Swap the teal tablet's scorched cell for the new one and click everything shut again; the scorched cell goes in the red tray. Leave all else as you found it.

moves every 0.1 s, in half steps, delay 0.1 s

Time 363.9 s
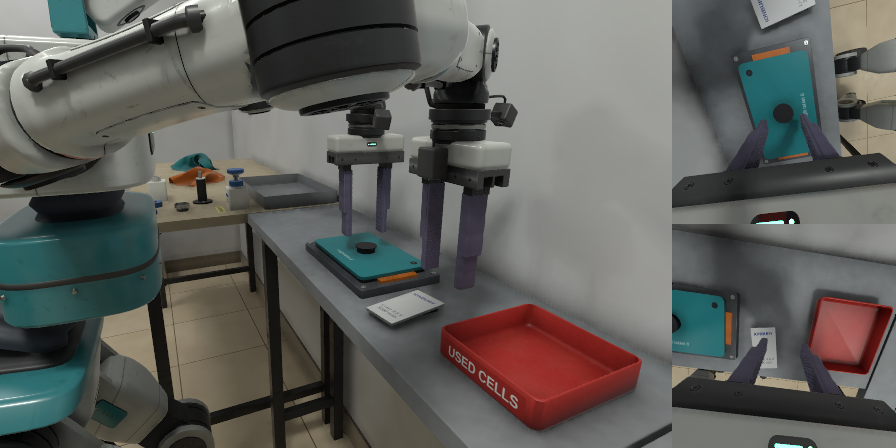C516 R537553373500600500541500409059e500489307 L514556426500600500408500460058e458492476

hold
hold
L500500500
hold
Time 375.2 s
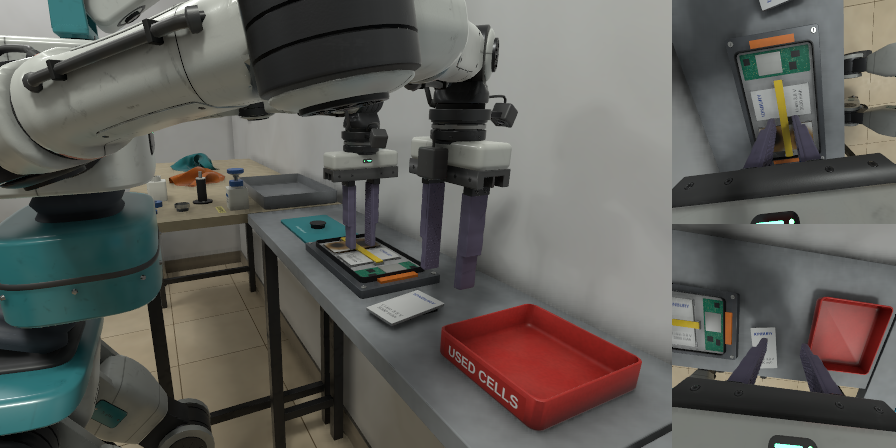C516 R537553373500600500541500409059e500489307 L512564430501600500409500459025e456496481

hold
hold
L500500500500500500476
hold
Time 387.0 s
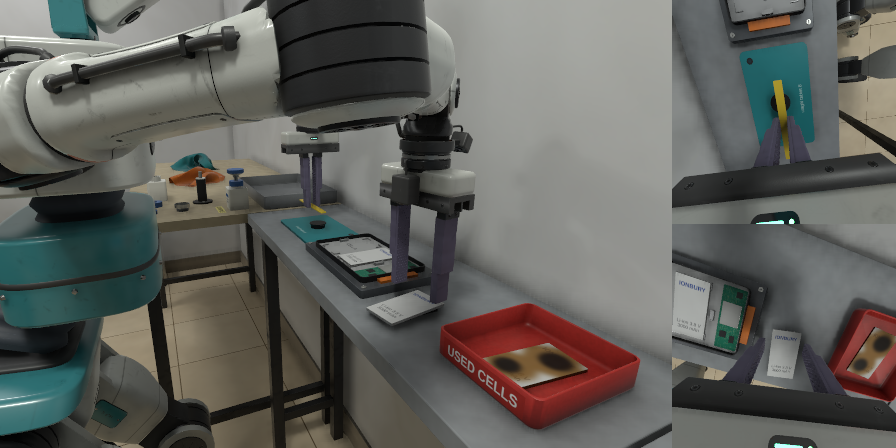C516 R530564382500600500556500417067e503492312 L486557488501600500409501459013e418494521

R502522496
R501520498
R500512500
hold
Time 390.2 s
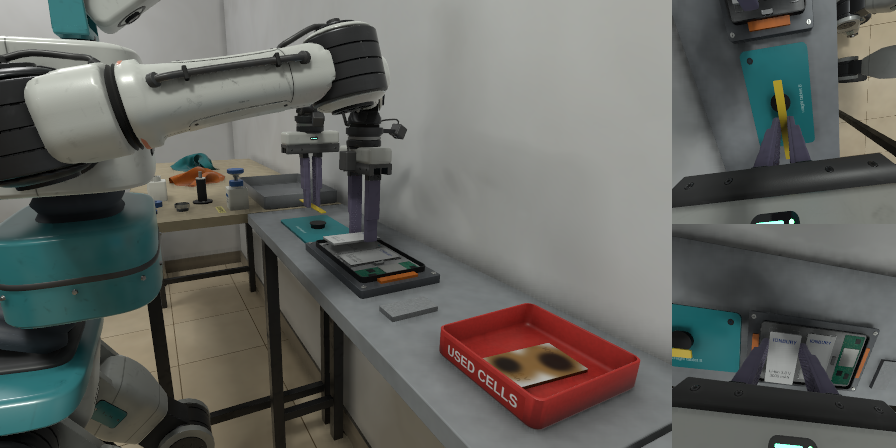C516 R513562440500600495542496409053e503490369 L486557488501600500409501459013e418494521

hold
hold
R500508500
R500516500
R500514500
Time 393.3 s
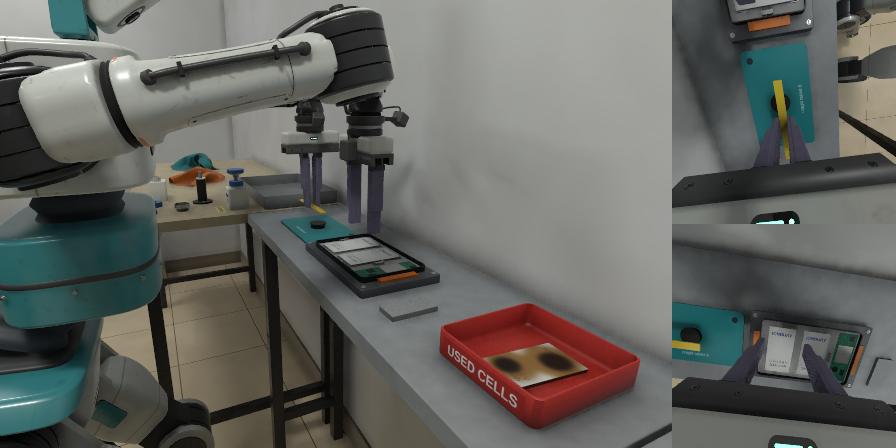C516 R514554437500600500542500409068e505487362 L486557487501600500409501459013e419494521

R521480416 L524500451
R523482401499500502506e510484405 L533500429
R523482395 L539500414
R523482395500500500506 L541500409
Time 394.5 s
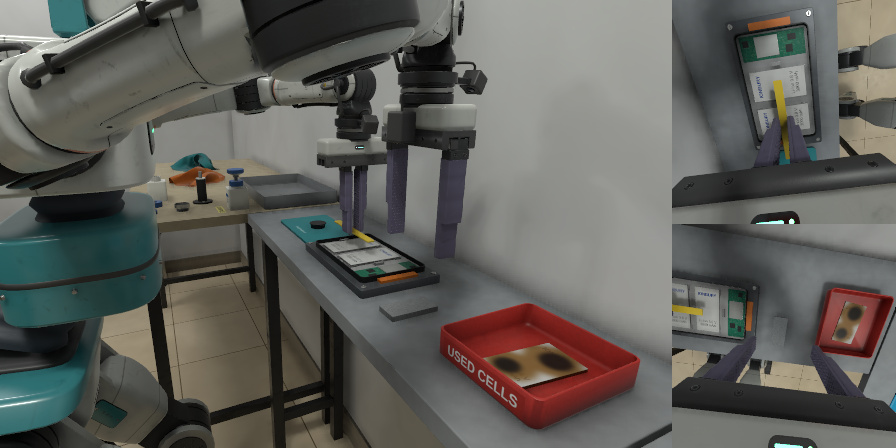C516 R529543373500600500542500409098e498485305 L511559433500600500409500459013e454492484

R505496483 L512522475
R502498494498502499503 L506524490
L503514499
R500500500500500500500
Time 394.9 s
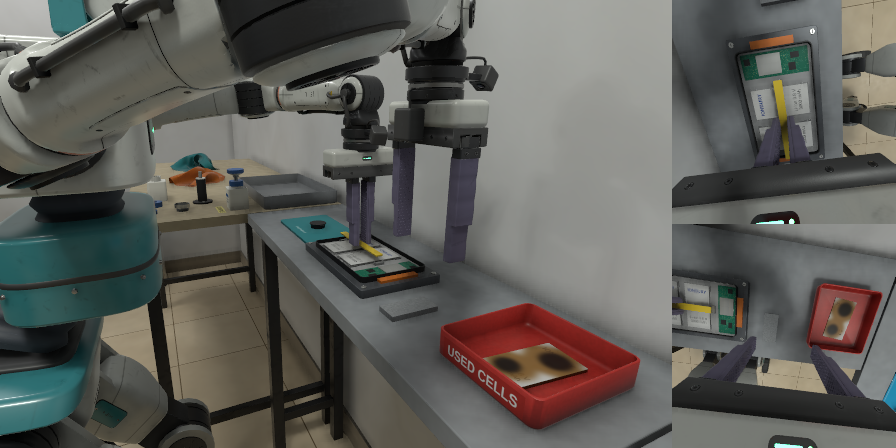C516 R529542371500600500541500409101e498486304 L512562430501600500409500459013e456494481

hold
L500500500
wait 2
L500508500
L500514500
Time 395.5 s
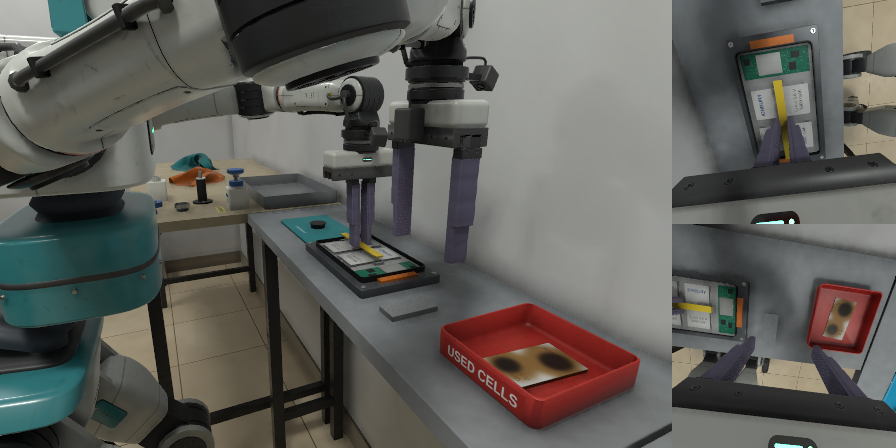C516 R529542371500600500541500409101e497486304 L512563430501600500409500459013e456495481

L500518500
L500518500
L500520500
L500524500
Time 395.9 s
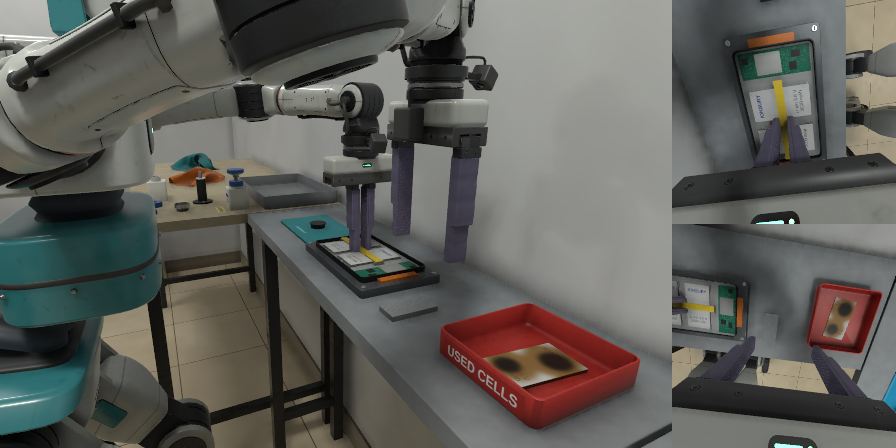C516 R529542371500600500542500409101e498486304 L512565430501600500409501459013e456496481

L500526500
L500524500
L500512500
L500500500
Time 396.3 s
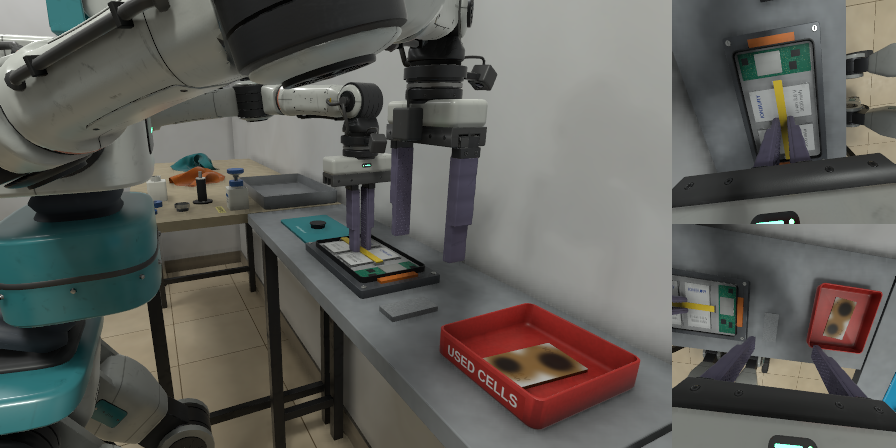C516 R529543371500600500542500409101e498486304 L512565430501600500409501459013e456496481

L500498500
L500496500
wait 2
L500496500500500500510
hold
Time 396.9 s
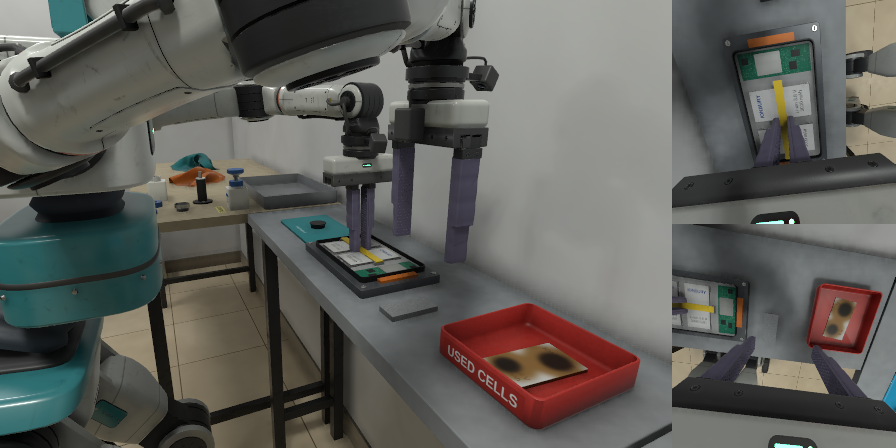C516 R529542371500600500541500409101e497486304 L512565430501600500409501459013e456496481

hold
hold
L500500500
L500488500
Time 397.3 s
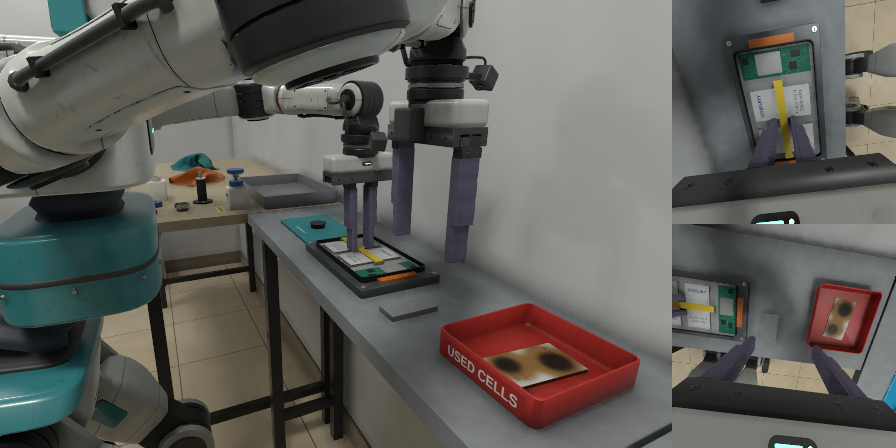C516 R529542371500600500541500409101e498486304 L512564430501600500409501459023e456495481

L497474503500500500506
L492470514
L485474531500500500506
L476484555
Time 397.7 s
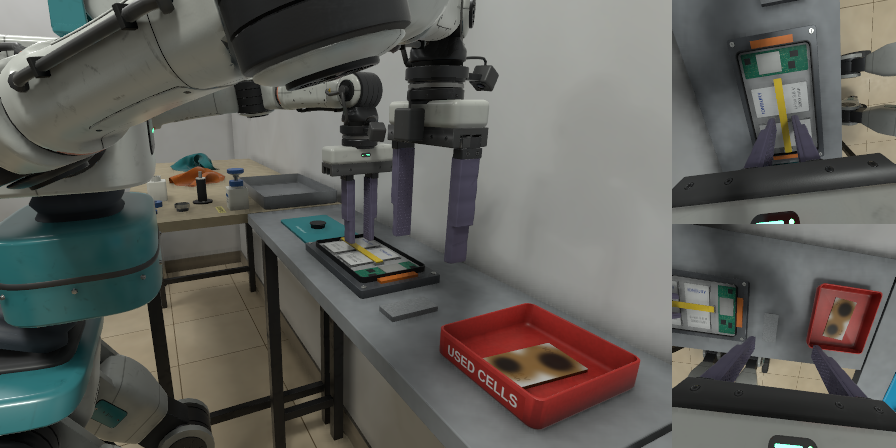C516 R529542371500600500541500409101e497486304 L510559434501600500409501459035e454492485

L465494576499500502506
L459500589
L457502595499500502507
L455502596
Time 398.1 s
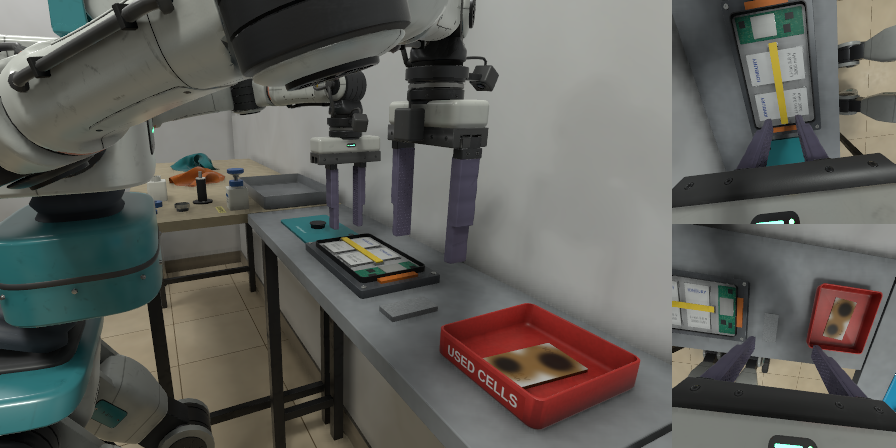C516 R529542371500600500541500409101e497486304 L503558450501600499409501459048e444492501

L455500596502500501507
L455500594
L459500591501500503503
L466506573
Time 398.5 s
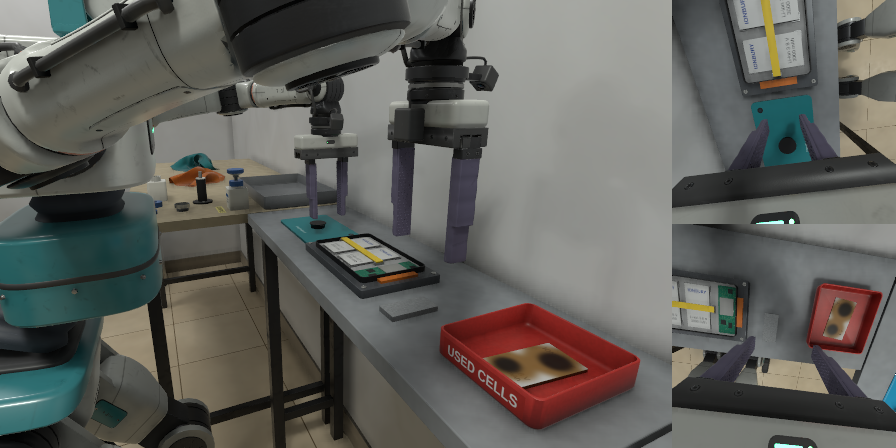C516 R529542371500600500541500409101e497486304 L492558473501600499409501459058e429494515

L475510552e459500527
R500500500 L486518529
L495522513
L498518504
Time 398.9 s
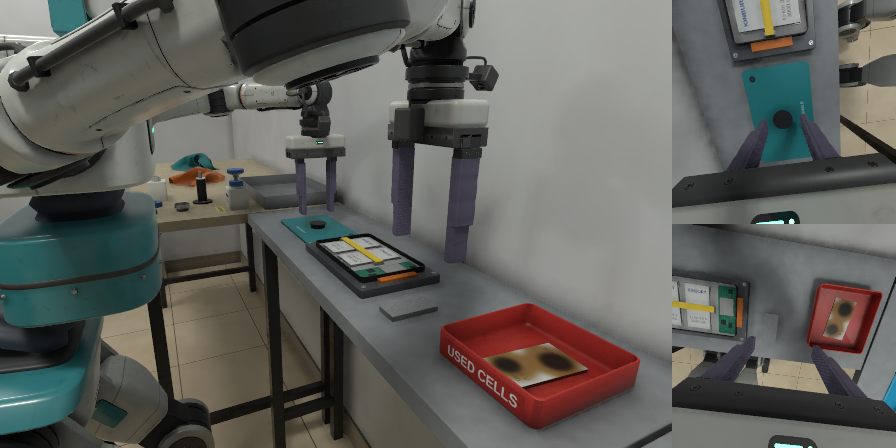C516 R529542371500600500541500409101e497486304 L489561481500600499409500459058e423495519

hold
hold
L502506501500500500497
L504514502500500500493
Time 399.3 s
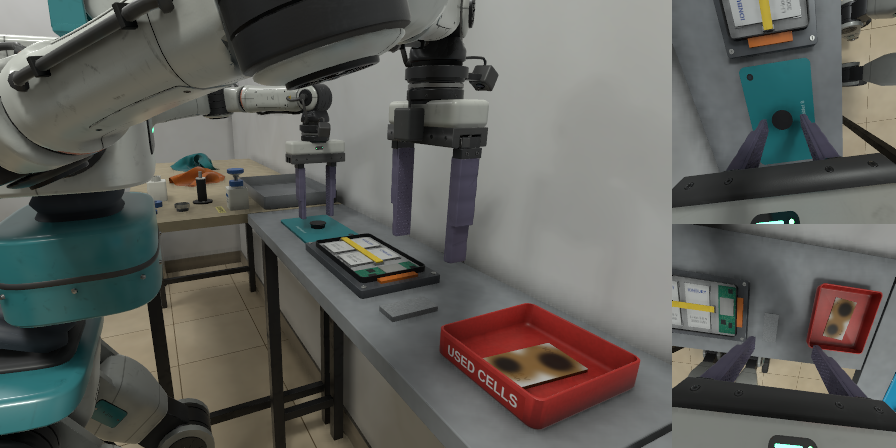C516 R529542371500600500541500409101e498486304 L489563481500600500409500459058e424495519

L504524502
L504526502500500500490
L502524501
L500518500
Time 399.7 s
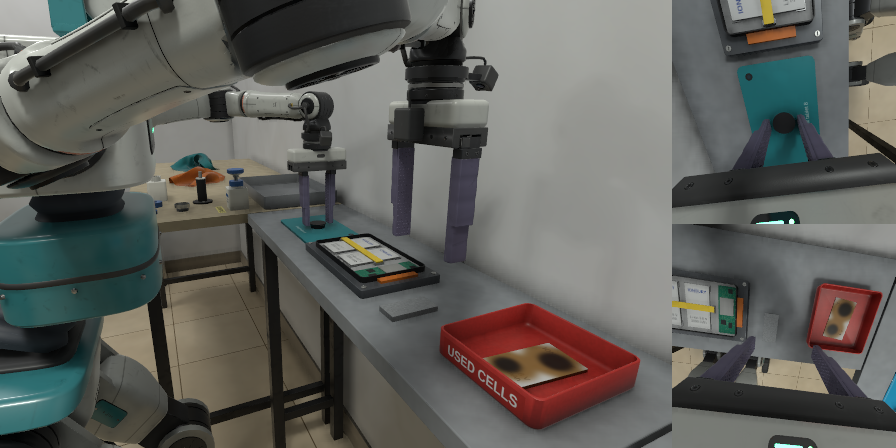C516 R529542371500600500541500409101e498486304 L489568481500600500409500459048e424498519

L500510500
hold
L500502500500500500477
hold
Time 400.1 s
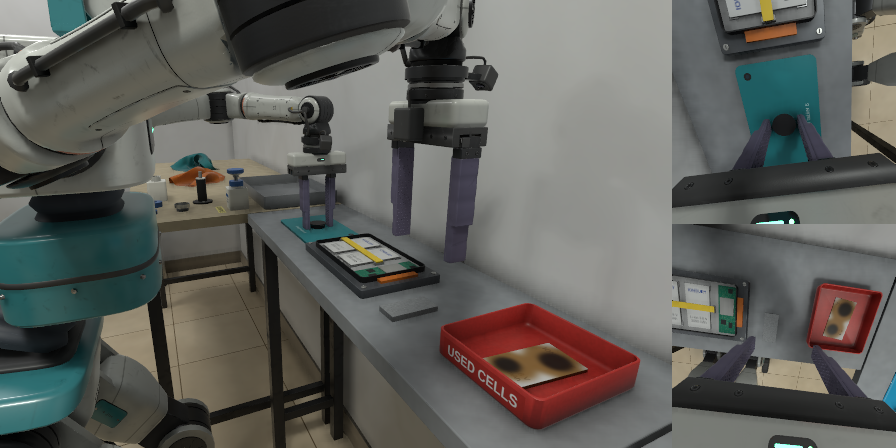C516 R529542371500600500541500409101e498486304 L489569481500600500409500459039e424498519

hold
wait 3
L500488500
L501472498
L502450494
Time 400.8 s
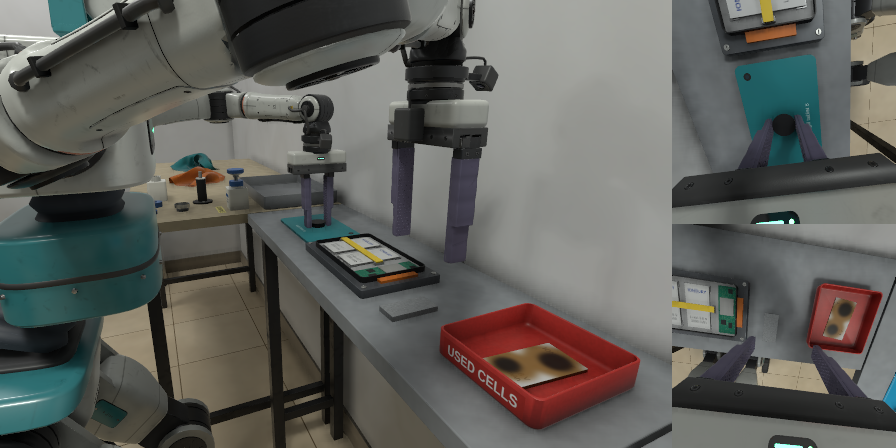C516 R529542371500600500541500409101e498486304 L489566481500600500409500459039e424497518

L505440487
L515452467
L524472447
L532488427
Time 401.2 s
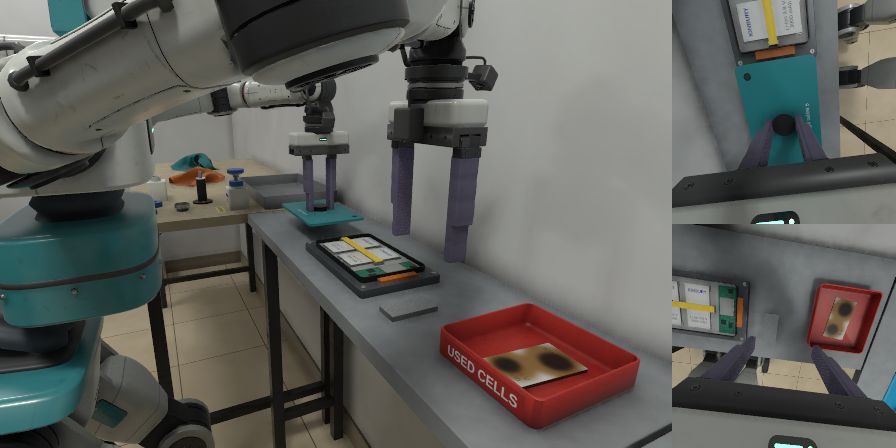C516 R529542371500600500541500409101e498486304 L493556472500600500409500459039e429493515

L541496411
L544500403e563492439
L544500401e563488430
L544500403
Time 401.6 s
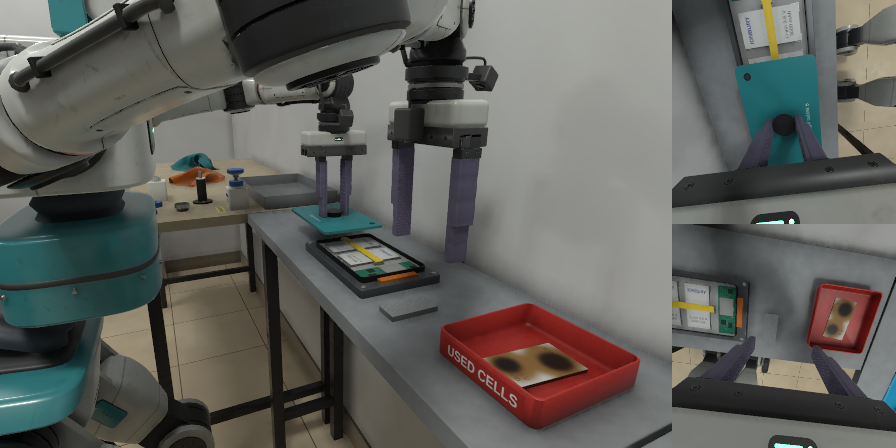C516 R529542371500600500541500409101e498486304 L501556454499600500409499459039e443491501

L544498403
L543500405
L541500409
L534506427
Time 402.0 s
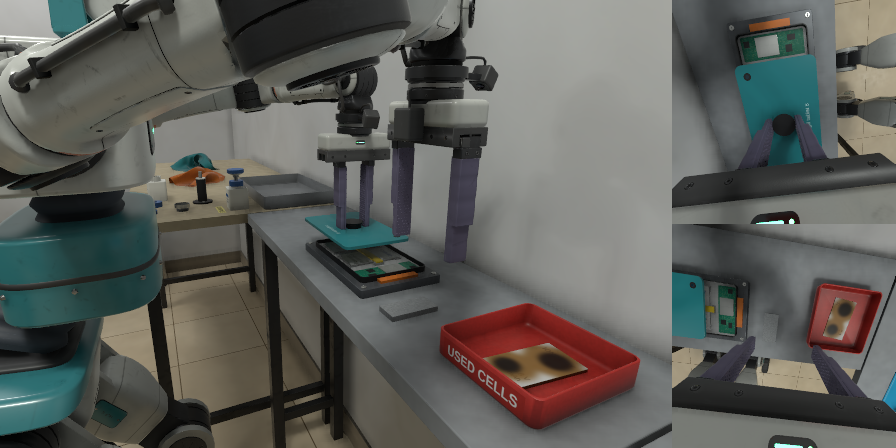C516 R529542371500600500541500409101e498486304 L512556431499600500409499459039e455491482

L524512447
L514520471
L506524490
L501516498
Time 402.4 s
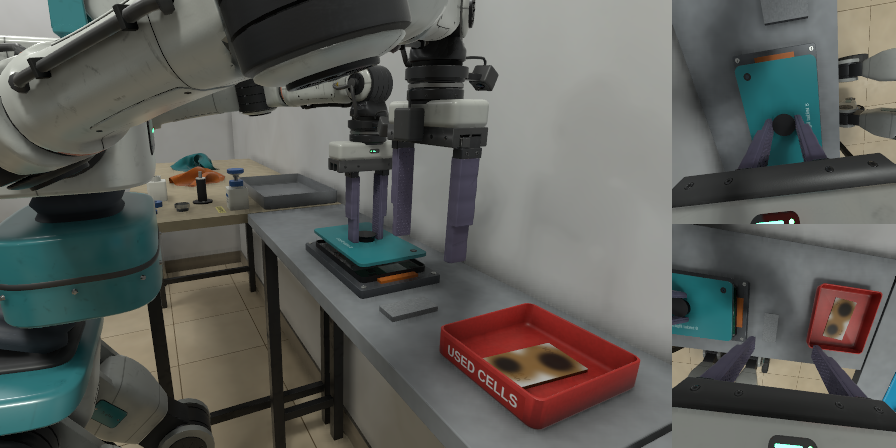C516 R529542371500600500542500409101e498486304 L514560425500600500409500459039e458493475

L500506500
hold
hold
L500506500
L500514500
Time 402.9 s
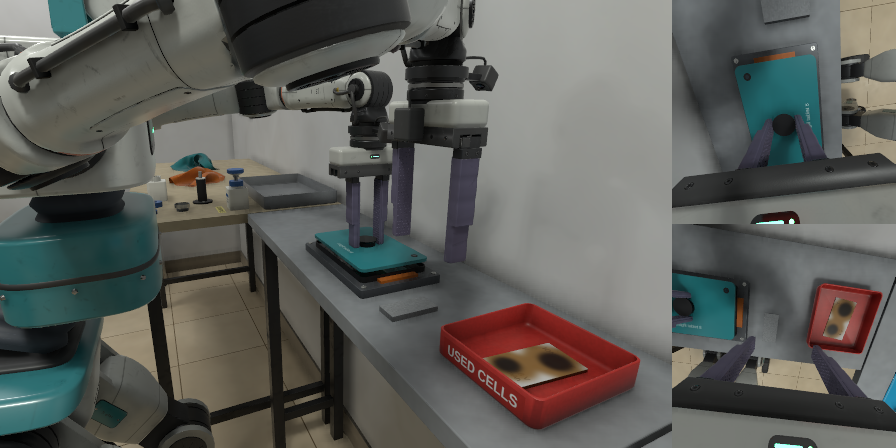C516 R529542371500600500541500409101e498486304 L514561425500600500409500459039e458494475

L500520500
L500520500
L500520500
L499528502
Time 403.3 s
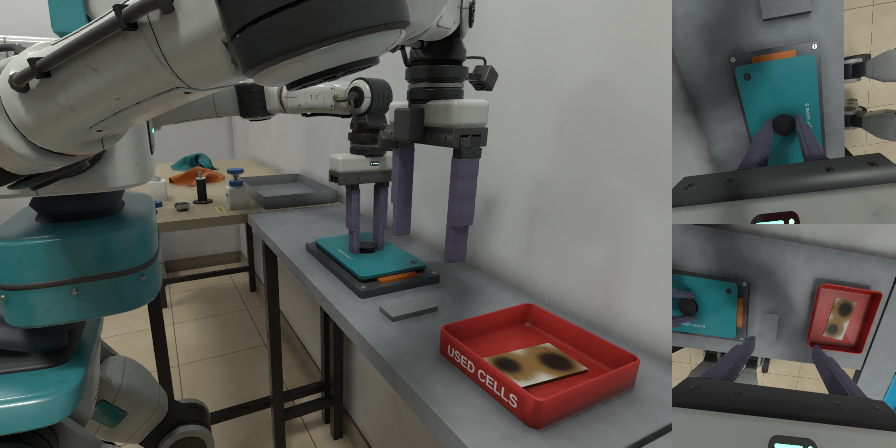C516 R529542371500600500541500409101e498486304 L514564425500600500409500459039e458495475

L499536502
L499542502
hold
L500538500
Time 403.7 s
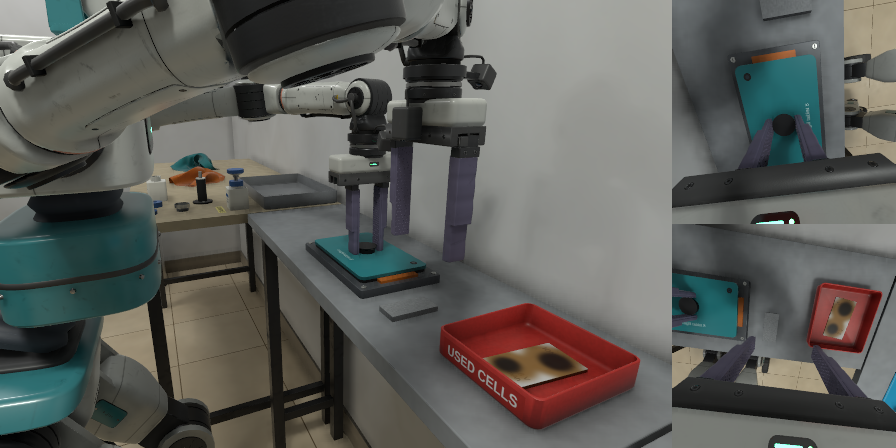C516 R528542371500600500542500409101e498486304 L514564425500600500409500459039e458496475

L500518500
L500498500
L500494500
hold
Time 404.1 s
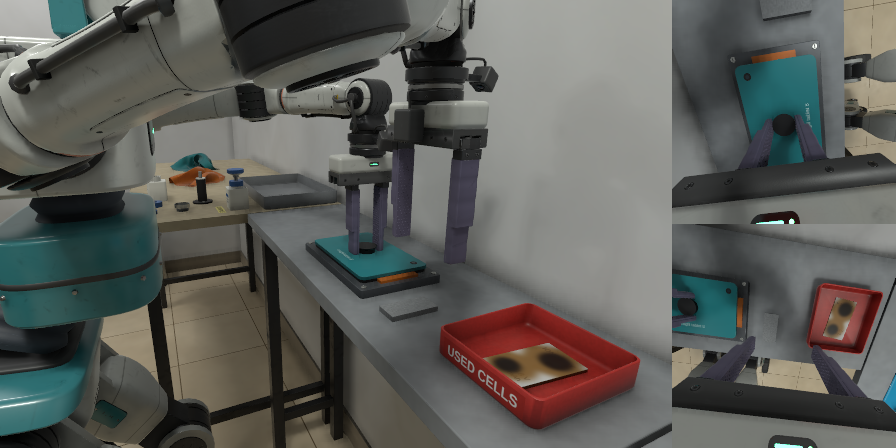C516 R529542371500600500541500409101e498486304 L514564425500600500409500459039e458495475

hold
hold
L500500500
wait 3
L500500500500500500510
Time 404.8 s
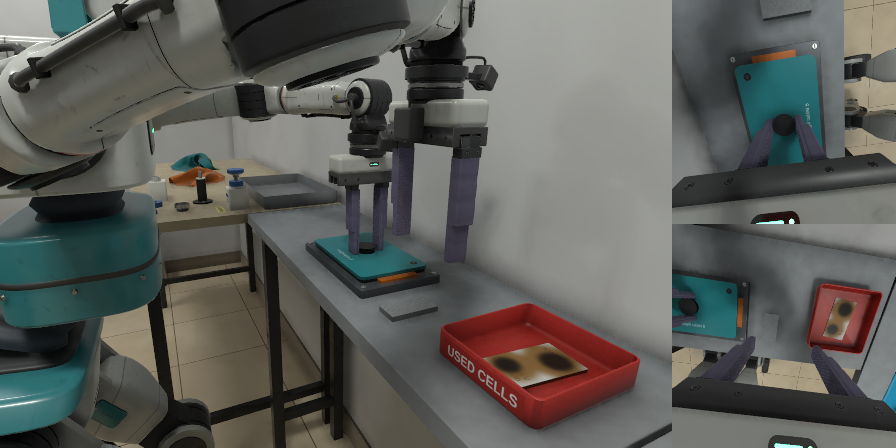C516 R529542371500600500542500409101e498486304 L514564425500600500409500459039e458495475

hold
hold
hold
L500500500500500500504
L500486500
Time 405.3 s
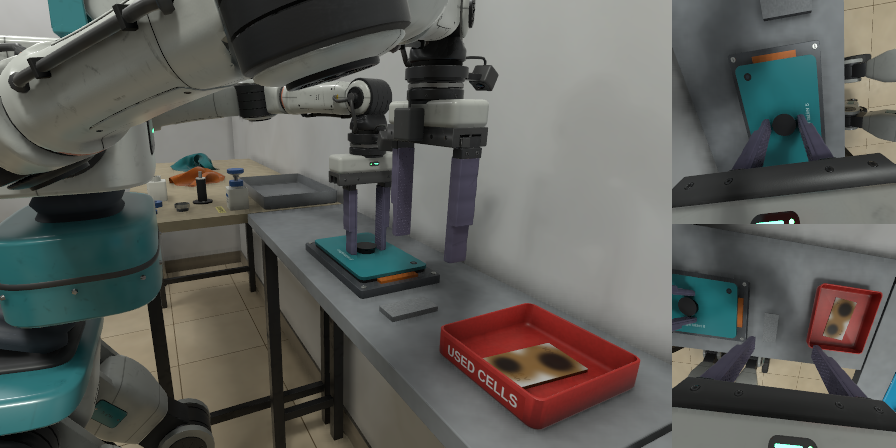C516 R529542371500600500541500409101e498486304 L514564425500600500409500459053e458495475

L498466499500500500518
L488444504
L473424508500500500522
L454422514
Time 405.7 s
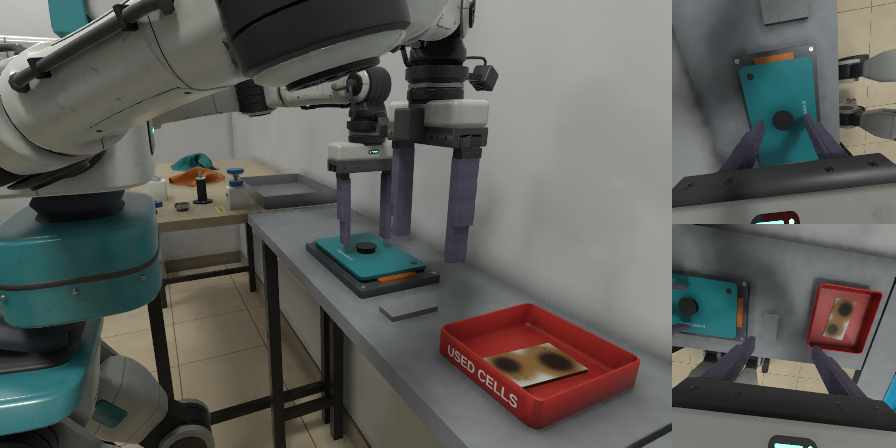C516 R529542371500600500541500409101e498486304 L512554425500600500409500459081e456489477

L439432518500500500508
L446452517
L463470511
L480486507
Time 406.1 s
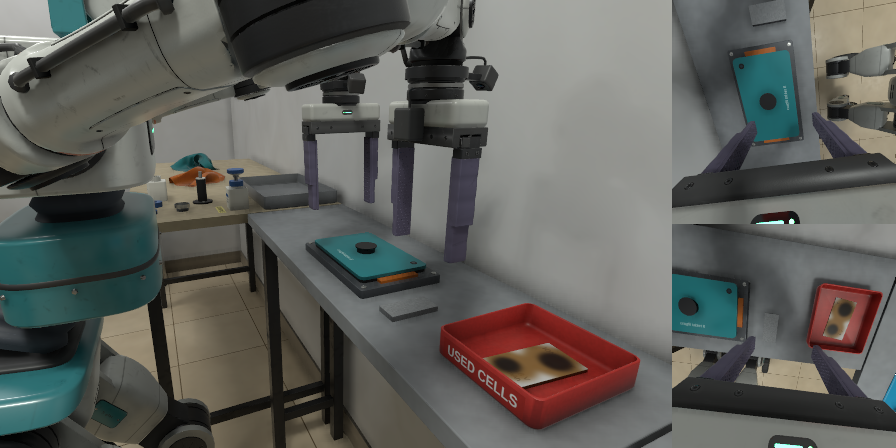C516 R529542371500600500541500409101e497486304 L501541429501600500409501459100e451483486

hold
L500500500501500503500
hold
hold
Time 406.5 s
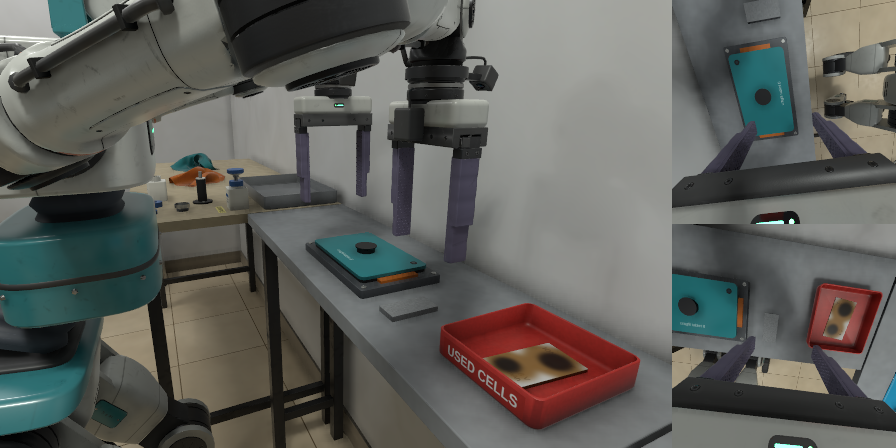C516 R529542371500600500541500409101e498486304 L500540430500600500409500459100e451482486

hold
hold
hold
hold
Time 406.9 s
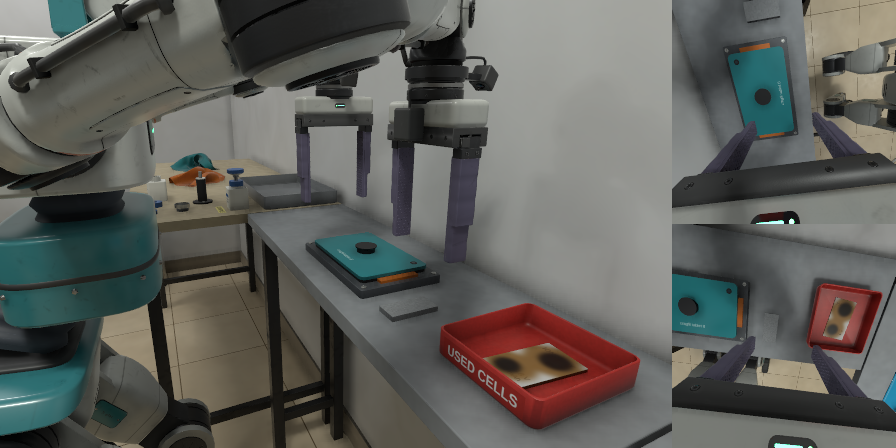C516 R529542371500600500541500409101e498486304 L500540430500600500409500459100e451483486

hold
hold
hold
hold
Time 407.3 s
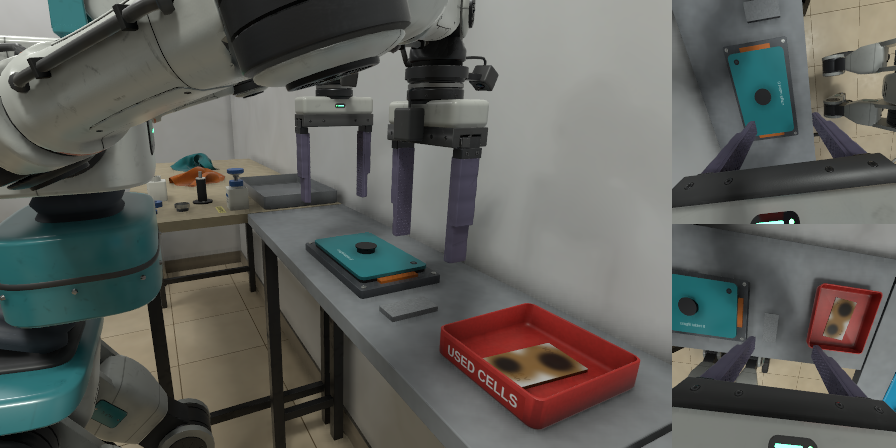C516 R529542371500600500541500409101e498486304 L500540430500600500409500459100e451483486

done
